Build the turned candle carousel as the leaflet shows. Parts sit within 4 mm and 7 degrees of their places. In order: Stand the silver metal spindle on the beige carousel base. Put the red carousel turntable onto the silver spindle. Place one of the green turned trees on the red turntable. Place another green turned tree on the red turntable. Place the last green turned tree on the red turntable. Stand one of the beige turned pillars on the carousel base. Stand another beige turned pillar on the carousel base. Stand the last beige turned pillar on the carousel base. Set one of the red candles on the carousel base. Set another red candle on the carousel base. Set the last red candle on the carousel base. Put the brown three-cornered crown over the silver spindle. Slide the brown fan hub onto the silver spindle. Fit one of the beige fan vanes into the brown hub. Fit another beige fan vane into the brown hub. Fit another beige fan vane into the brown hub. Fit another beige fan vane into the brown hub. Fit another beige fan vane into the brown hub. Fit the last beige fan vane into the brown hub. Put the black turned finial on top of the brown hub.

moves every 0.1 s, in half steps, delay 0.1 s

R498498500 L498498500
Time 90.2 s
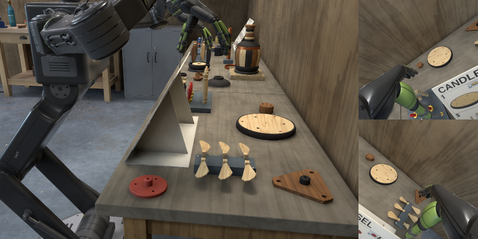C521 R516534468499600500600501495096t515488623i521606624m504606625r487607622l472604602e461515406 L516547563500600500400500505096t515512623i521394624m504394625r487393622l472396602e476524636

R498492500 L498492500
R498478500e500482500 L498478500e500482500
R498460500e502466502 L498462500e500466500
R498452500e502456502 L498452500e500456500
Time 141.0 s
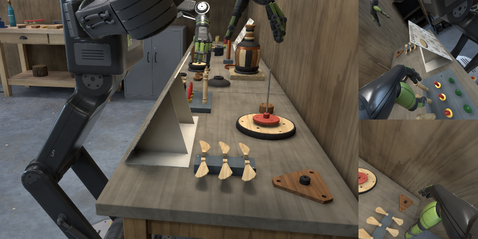C521 R544522446499600500599501487096t515488623i521606624m504606625r487607622l472604602e484503388 L520564597492600499499501600043t514482624i524424625m506424625r490460566l478461560e457504643

L442526479499536496500
L442532477499536497500
L444538478499536497500
L445550481499536496500
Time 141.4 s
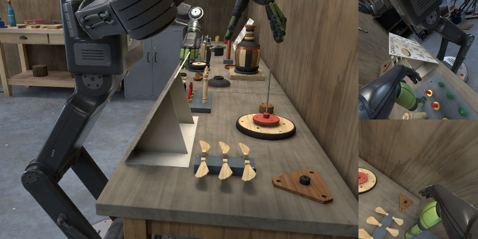C521 R544522446499600500599501487096t515488623i521606624m504606625r487607622l472604602e484503388 L508570592496600501526500597043t514482624i524424625m506424625r490460566l478461560e454503643

L449558482498536495500
L460562486497534497500
L472564490499530497500
L485552495499522497500
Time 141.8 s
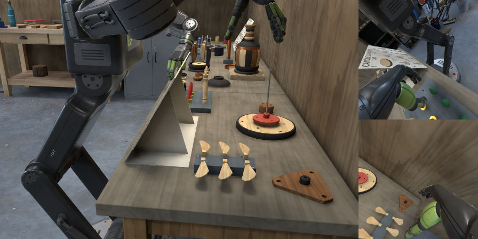C521 R544522446499600500599501487096t515488623i521606624m504606625r487607622l472604602e484503388 L498583588499600500551500586043t514482624i524424625m506424625r490460566l478461560e457504643

L492538497499514497500
L496518499500506500500
L498504499
hold
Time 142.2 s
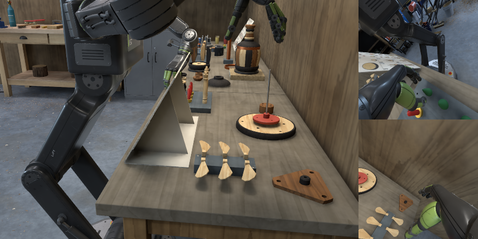C521 R544522446499600500599501487096t515488623i521606624m504606625r487607622l472604602e484504388 L496592588500600500561500579043t514482624i524424625m506424625r490460566l478461560e462507643

hold
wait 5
L498514499
L499530502
L499538502
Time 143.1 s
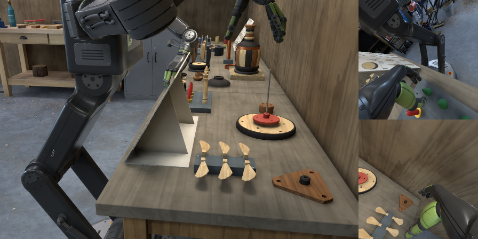C521 R544522446499600500599501487096t515488623i521606624m504606625r487607622l472604602e484503388 L496593588500600500561500579043t514482624i524424625m506424625r490460566l478461560e462508643

L499536502
L498530499
L498522499
L498514499
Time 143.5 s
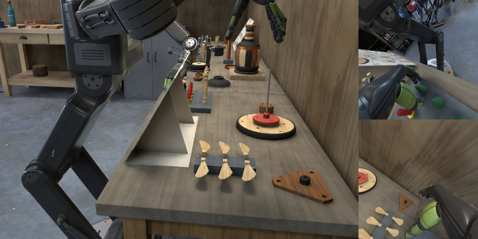C521 R544522446499600500599501487096t515488623i521606624m504606625r487607622l472604602e484504388 L496602588500600500561500579043t514482624i524424625m506424625r490460566l478461560e466511643

L498510499
L498506499
hold
hold
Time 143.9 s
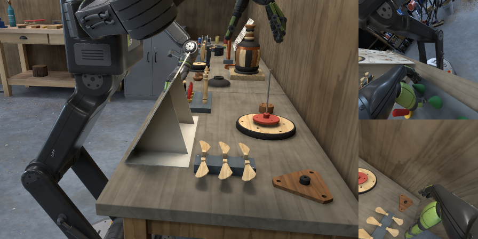C521 R544522446499600500599501487096t515488623i521606624m504606625r487607622l472604602e484503388 L496604588500600500561500579043t514482624i524424625m506424625r490460566l478461560e467512643

hold
Lt501495500i500505500m500505500
hold
Lt500495500i500505500m500505500
Lt500495500i500505500m500505500
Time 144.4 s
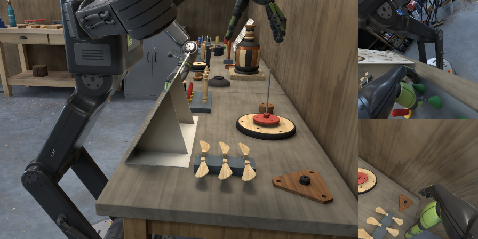C521 R544522446499600500599501487096t515488623i521606624m504606625r487607622l472604602e484503388 L496604588500600500561500579035t515478624i524428625m506428625r490460566l478461560e467512643

Lt500496500i500505500m500505500
Lt500496500i500505500m500505500
Lt500496500i500505500m500505500
Lt500495500i500505500m500505500
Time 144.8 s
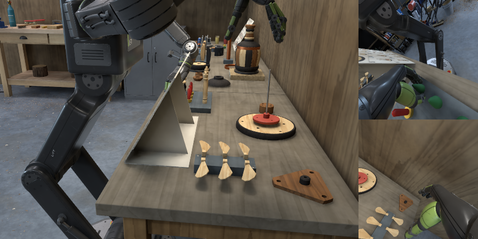C521 R544522446499600500599501487096t515488623i521606624m504606625r487607622l472604602e484503388 L496604588500600500561500579024t515474625i524434626m506434625r490460566l478461560e467512643

Lt500495500i500506500m500505500
Lt500499500i500501500m501500500
Lt500495499i500502499m500501499r500500499l501500499
Lt500495498r500500497l501500497
